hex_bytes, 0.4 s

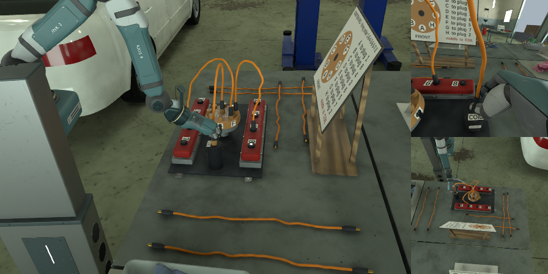R -22 676 1039, 27 83 48, 83 5 -56, 3, tips 17 34 123, 16 58 125, 6 45 63. Base. Camera 1660, -4 55 84, 100 7 0

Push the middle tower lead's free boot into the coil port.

8347FB7AD800800800FD87FD6BC8817BC95B8A6800800800800800800
